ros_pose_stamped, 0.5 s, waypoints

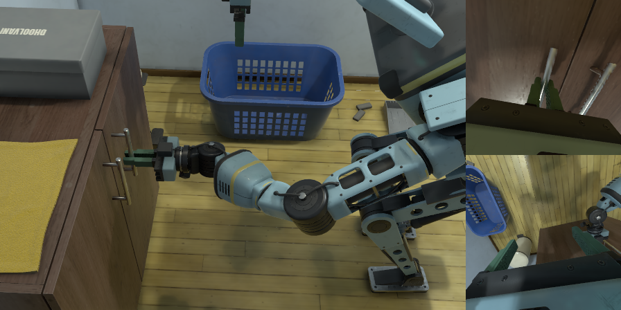R 568 -79 892, 0 0 -100, 0 100 0, 110. L 835 154 653, 100 1 -2, -1 100 -1, 12. Camera 540 994 1628, 3 -66 -75, -100 -5 1
right_pose: {position: {x: 0.5681, y: -0.0785, z: 0.8920}, orientation: {x: -0.001, y: -1.000, z: 0.000, w: 0.000}}
right_gripper: {position: 0.1100}
left_pose: {position: {x: 0.8348, y: 0.1536, z: 0.6527}, orientation: {x: -0.005, y: 0.715, z: 0.000, w: 0.699}}
left_gripper: {position: 0.0118}

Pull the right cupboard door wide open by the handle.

right_pose: {position: {x: 0.5683, y: -0.0789, z: 0.8919}, orientation: {x: -0.001, y: -1.000, z: 0.000, w: 0.000}}
left_pose: {position: {x: 0.8170, y: 0.1500, z: 0.6527}, orientation: {x: 0.005, y: 0.715, z: -0.008, w: 0.699}}
left_gripper: {position: 0.0000}
